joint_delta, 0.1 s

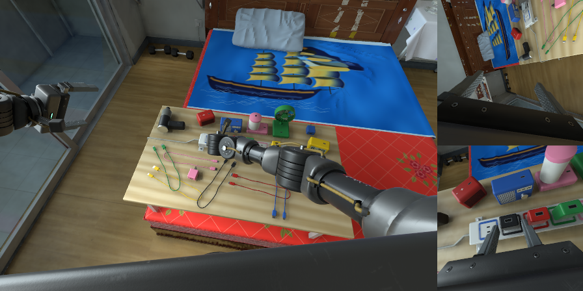R joints 44 -1 -79 42 -5 -53 -86, 661 -75 829, 62 -17 -76, -25 -97 0, 47. L joints 70 71 -79 117 -33 -14 -16, 573 328 1172, 66 -43 -62, -35 55 -76, 110. Torso joints 929. Base. Head -5 57. Camera 120 -6 1612, 55 -5 -84, -9 -100 0

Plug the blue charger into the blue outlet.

R497539511612484427506500 L500500500500500500500500 B500500500
